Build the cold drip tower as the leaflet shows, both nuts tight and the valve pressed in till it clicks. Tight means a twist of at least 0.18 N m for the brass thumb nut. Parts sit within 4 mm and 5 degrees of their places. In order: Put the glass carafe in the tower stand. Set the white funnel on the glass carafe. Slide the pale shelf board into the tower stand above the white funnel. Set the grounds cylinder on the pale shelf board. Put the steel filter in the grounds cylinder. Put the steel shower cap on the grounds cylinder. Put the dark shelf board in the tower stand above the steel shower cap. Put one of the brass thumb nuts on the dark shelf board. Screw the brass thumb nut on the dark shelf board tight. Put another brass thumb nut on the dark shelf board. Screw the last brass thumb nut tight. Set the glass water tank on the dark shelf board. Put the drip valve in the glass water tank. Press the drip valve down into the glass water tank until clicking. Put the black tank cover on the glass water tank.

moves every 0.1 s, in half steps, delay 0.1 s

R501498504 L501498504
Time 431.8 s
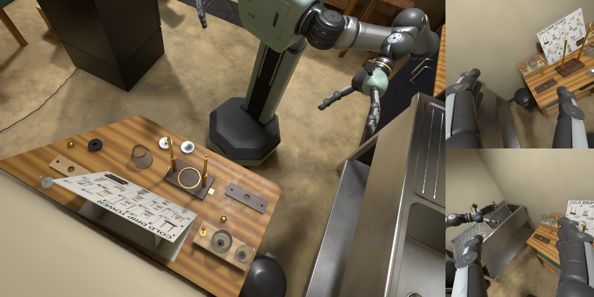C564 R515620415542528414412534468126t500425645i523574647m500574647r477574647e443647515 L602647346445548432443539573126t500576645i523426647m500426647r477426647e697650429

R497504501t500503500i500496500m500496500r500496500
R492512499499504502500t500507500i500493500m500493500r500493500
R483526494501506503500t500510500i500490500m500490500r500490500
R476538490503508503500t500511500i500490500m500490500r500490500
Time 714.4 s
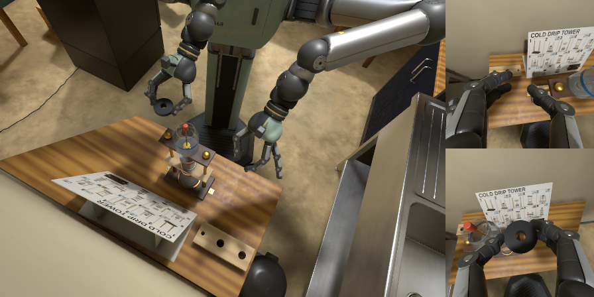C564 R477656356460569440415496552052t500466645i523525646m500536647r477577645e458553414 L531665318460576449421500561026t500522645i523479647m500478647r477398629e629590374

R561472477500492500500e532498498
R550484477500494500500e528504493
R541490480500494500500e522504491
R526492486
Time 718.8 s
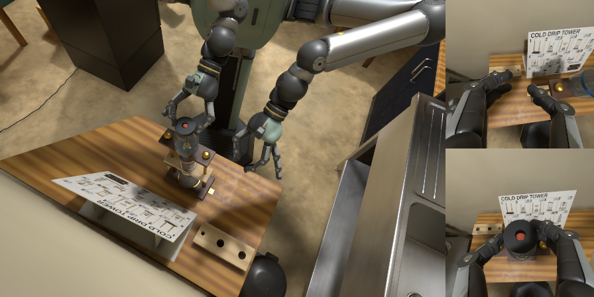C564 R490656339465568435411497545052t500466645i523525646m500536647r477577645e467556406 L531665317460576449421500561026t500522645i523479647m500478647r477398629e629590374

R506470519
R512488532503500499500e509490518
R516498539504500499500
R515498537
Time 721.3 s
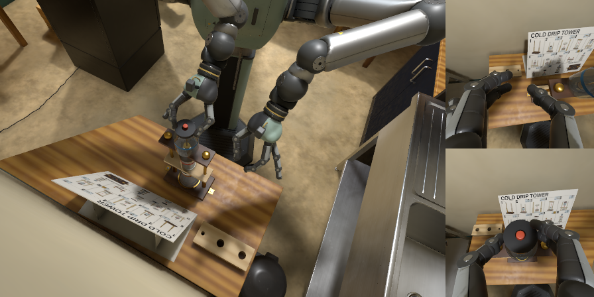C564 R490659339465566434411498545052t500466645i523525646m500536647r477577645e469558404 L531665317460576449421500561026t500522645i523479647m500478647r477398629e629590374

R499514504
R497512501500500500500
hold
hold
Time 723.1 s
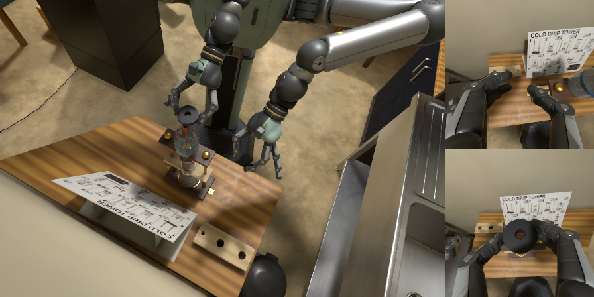C564 R493649344465568435411497545052t500465645i523526646m500535647r477577645e466553412 L531665317460576449421500561026t500522645i523479647m500478647r477398629e629590374

R506498519503500499500m500488498
R501498509t500508499i500500499m500489498
R499500504
Rm500488498
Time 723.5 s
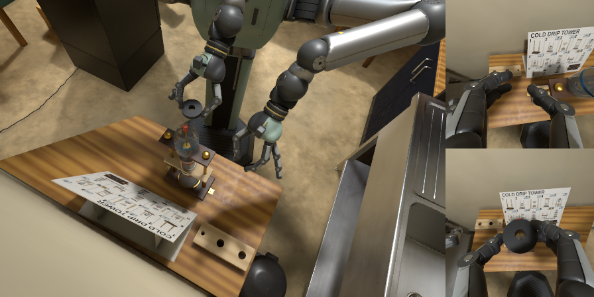C564 R495649348466569437411497545052t500465645i523525645m500535647r477577645e467552414 L531665318460576449421500561026t500522645i523479647m500478647r477398629e629590374

Rt500509498i500499500m500487497
Ri500498500
Rt500510498
R497498501
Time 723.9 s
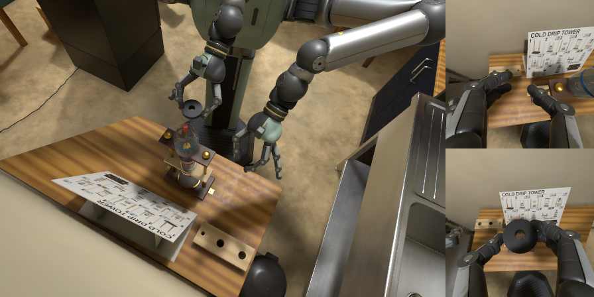C564 R495649348466569437411497545052t500465645i523525645m500535646r477577645e467552414 L531665318460576449421500561026t500522645i523479647m500478647r477398629e629590374

R494498494
R489500483498500499500
R483504471496500501500
R481508462493500502500
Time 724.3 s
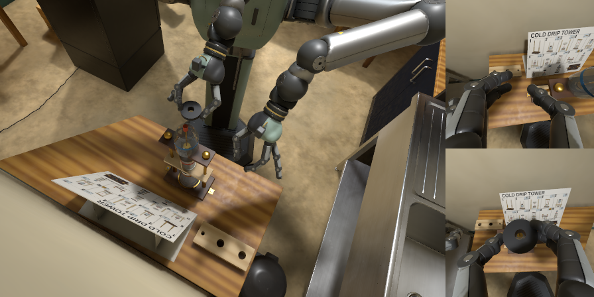C564 R494649346466569437411497545052t500466645i523525645m500535646r477577645e466552413 L531665318460576449421500561026t500522645i523479647m500478647r477398629e629590374

R484516467494500500500
R489520477496500501500
R493520491
R496520501
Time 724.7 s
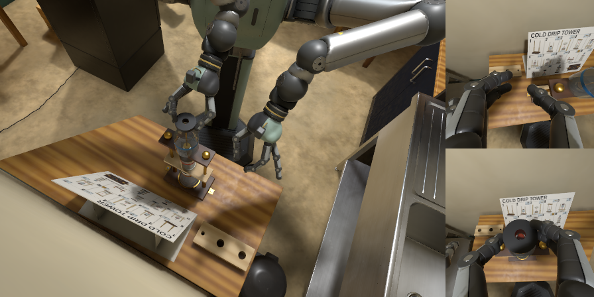C564 R491652339465567434411498545052t500466645i523525645m500535646r477577645e466555408 L531665317460576449421500561026t500522645i523479647m500478647r477398629e629590374

R497522503498500499500
R499522504
R499524504e513510486
R499526504e513510486
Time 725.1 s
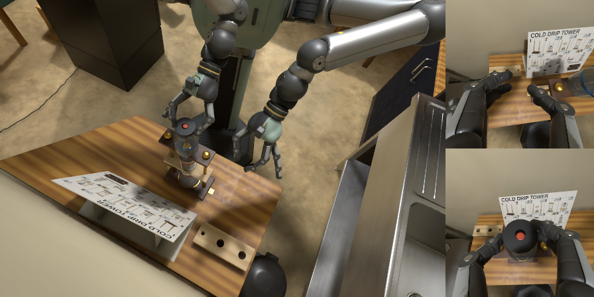C564 R490657338465566434411498545052t500466645i523525645m500535646r477577645e468558405 L531665318460576449421500561026t500522645i523479647m500478647r477398629e629590374

R499522504
R499518502
R497514501
R497516501
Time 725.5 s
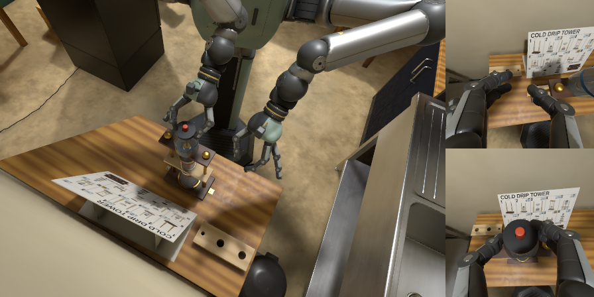C564 R490662338465566433411498545052t500466645i523525645m500535646r477577645e471559403 L531665318460576449421500561026t500522645i523479647m500478647r477398629e629590374

hold
R497516501t500511498m500488499
hold
hold
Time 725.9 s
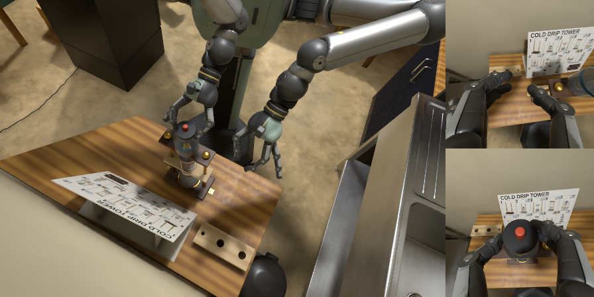C564 R490662338464565433411498545052t500466645i523525645m500535646r477577645e472560402 L531665318460576449421500561026t500522645i523479647m500478647r477398629e629590374

R497504501m500487499
R497492501i500497500
R497472501
R497452503
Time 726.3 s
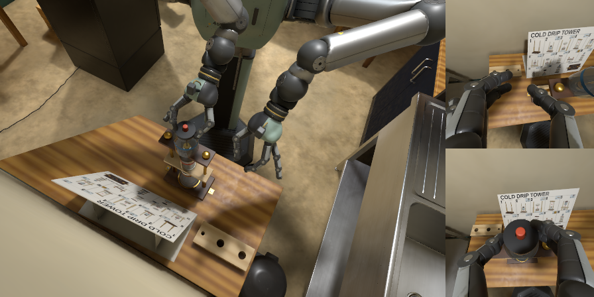C564 R490662338464566433411497545052t500467645i523526645m500536647r477577645e471560403 L531665317460576449421500561026t500522645i523479647m500478647r477398629e629591374

R498442506
R499446508t500508499i500499500m500488499
R506464519503500499500e493482525
R512484532504500499500
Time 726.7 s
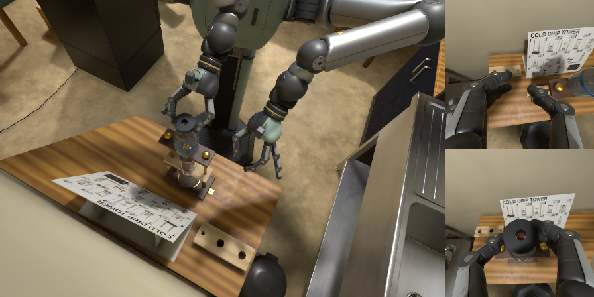C564 R490651339465566433411498545052t500467645i523526646m500536647r477577645e466555409 L531665318460576449421500561026t500522645i523479647m500478647r477398629e629590374

R516494539504500499500m500488498
R513496541504500499500
R510498531504500499500t500507499m500489498
R505500521t500506499i500500499m500490498
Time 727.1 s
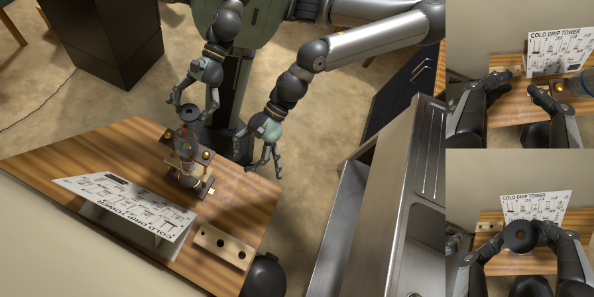C564 R493649346465568436411497545052t500466645i523526646m500536647r477577645e467552413 L531665317460576449421500561026t500522645i523479647m500478647r477398629e629590374

R502500511i500501500
hold
Rt500507498i500499500m500489498
Rt500508498m500488498
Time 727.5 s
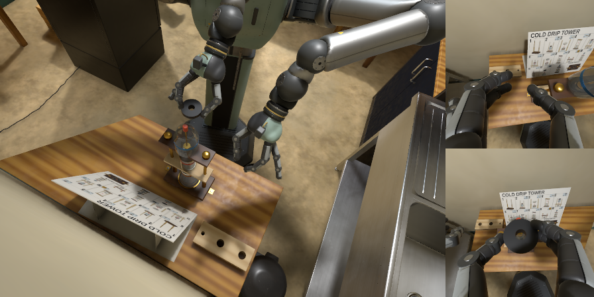C564 R495649348466569436411497545052t500466645i523526645m500536647r477577645e467552414 L531665318460576449421500561026t500522645i523479647m500478647r477398629e629590374

Rt500509498i500498500
hold
R497498501
R494498494
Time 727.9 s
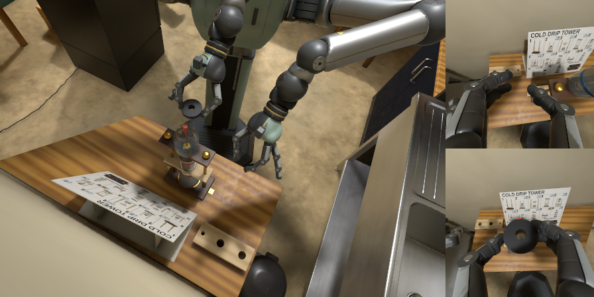C564 R495649348466569436411497545052t500466645i523526646m500536647r477577645e467552414 L531665318460576449421500561026t500522645i523479647m500478647r477398629e629590374

R491500484497500501500
R486502474495500502500
R482504466493500502500
R483510469493500502500
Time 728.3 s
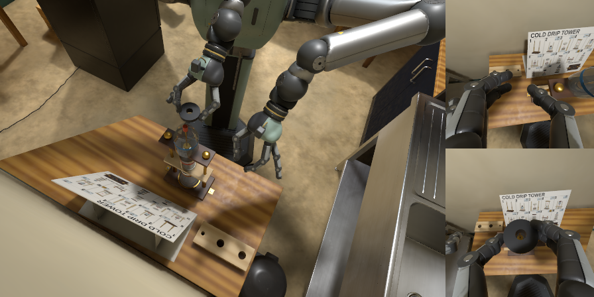C564 R493649345465568435411497545052t500466645i523526646m500536647r477577645e467553412 L531665318460576449421500561026t500522645i523479647m500478647r477398629e629590374

R488514479494500500500t500508499i500499500
R493518491496500501500
R498518499
R499520504
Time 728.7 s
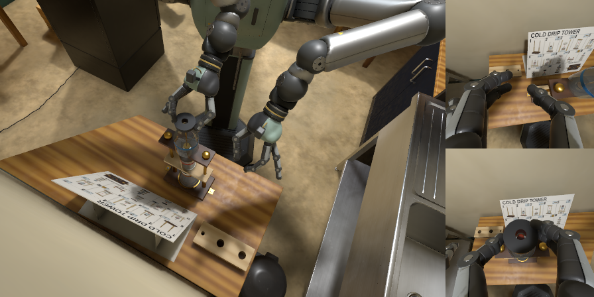C564 R490652339464565433411498545052t500466645i523526646m500536647r477577645e468555408 L531665317460576449421500561026t500522645i523479647m500478647r477398629e629590374

R499522504e511510487
R499524504t500507499i500500499m500489499e513510487
R499524504e510512484
R497520503i500501500m500489498e508512484
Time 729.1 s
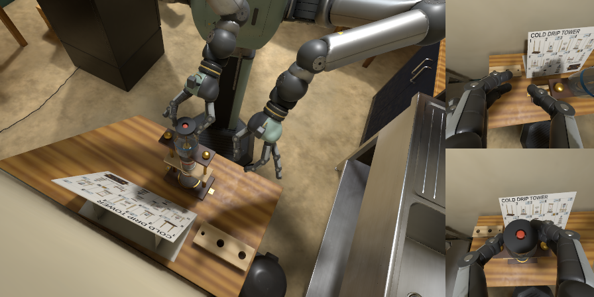C564 R491658339464565433411498545052t500466645i523526646m500536647r477577645e470557405 L531665318460576449421500561026t500522645i523479647m500478647r477398629e629590374

R497518503i500499500e507510486
R499514502t500509498m500488498
R499508504i500498500
R499502504
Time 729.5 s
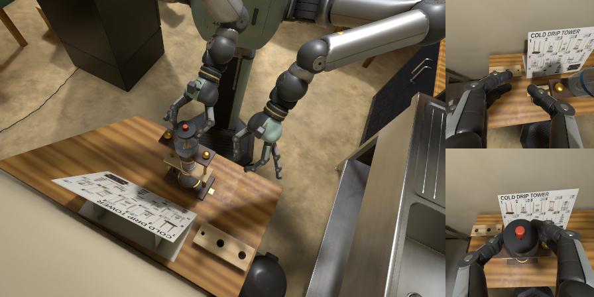C564 R490662339464564433411498545052t500466645i523526645m500536647r477577645e472559403 L531665317460576449421500561026t500522645i523479647m500478647r477398629e629590374

Rt500508499
R497502503
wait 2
Rt500504499i500499500m500494499
R499502504501502498500t500501500i500501500m500500501
Rt500499500m500501500
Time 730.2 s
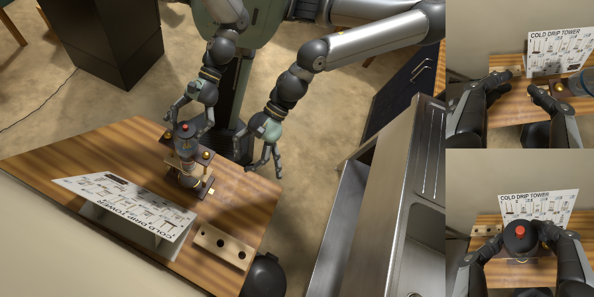C564 R490662339464564432411497545052t500466645i523526646m500536647r477577645e473559403 L531665318460576449421500561026t500522645i523479647m500478647r477398629e629590374

R497502503501500498500
R497500503t500499500i500502500m500501500
Rt500498500m500501500
Rt500495500i500507501m500505500r500502499
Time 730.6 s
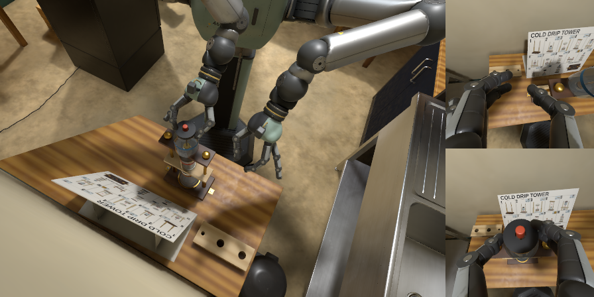C564 R490662339464564433411498546056t500464645i523526645m500538647r477577645e472559403 L531665318460576449421500561026t500522645i523479647m500478647r477398629e629590374

R497498503500500500500t500491500i500517501m500508500r500513493
Ri500521501r500514492
Ri500517500m500503499r500514492
R499496502i500505500m500500499r500513491
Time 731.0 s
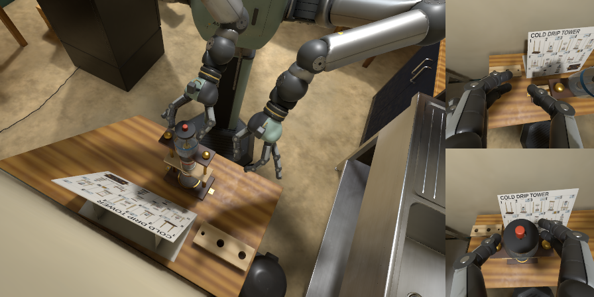C564 R490662339464565433411498546070t500457645i523542647m500545647r477589640e472559403 L531665318460576449421500561026t500522645i523479647m500478647r477398629e629590374

R499488502t500499500i500498500m500498500r500511491
R499476504m500498500
R499456504r500505496
R497440503
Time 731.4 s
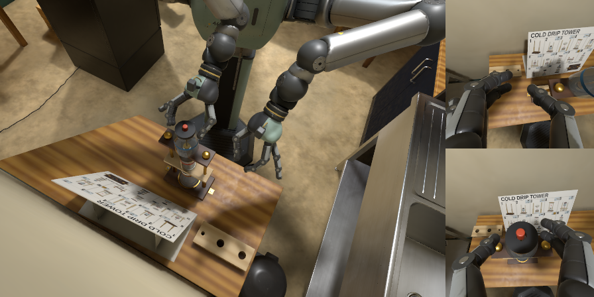C564 R490658339464565433411498545070t500456645i523543646m500543647r477600631e471558404 L531665317460576449421500561026t500522645i523479647m500478647r477398629e629590374

R497430503
R499428504e475474542
R499436502e481478538
R499450502
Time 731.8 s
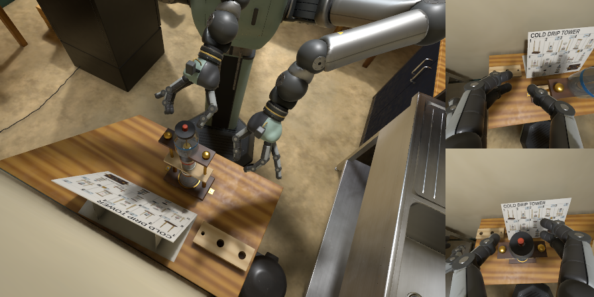C564 R490643339464565433411498545069t500456645i523543647m500543647r477603629e465553413 L531665318460576449421500561026t500522645i523479647m500478647r477398629e629590374

R499466502
R497480501
R497490501
hold
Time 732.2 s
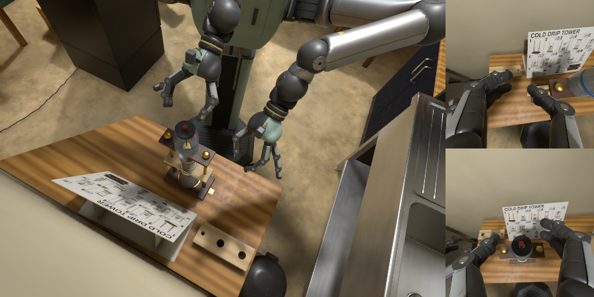C564 R490637339464565433411498546069t500456645i523543647m500543647r477603629e463550417 L531665317460576449421500561026t500522645i523479647m500478647r477398629e629590374

R499498504
hold
R499498504
hold
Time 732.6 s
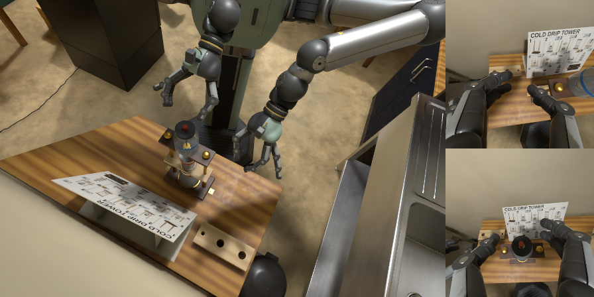C564 R490637339464565433411498546069t500456645i523543647m500543647r477603629e463550417 L531665318460576449421500561026t500522645i523479647m500478647r477398629e629590374

hold
hold
hold
hold
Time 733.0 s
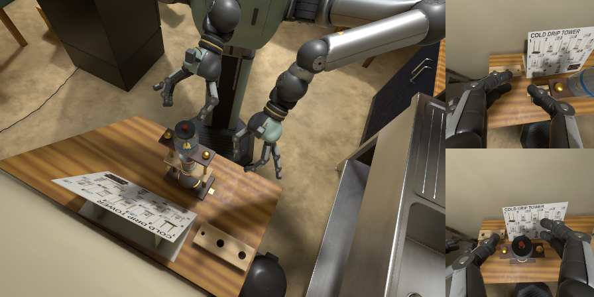C564 R490637339464565433411498546069t500456645i523543647m500543647r477603629e463550417 L531665318460576449421500561026t500522645i523479647m500478647r477398629e629590374

done
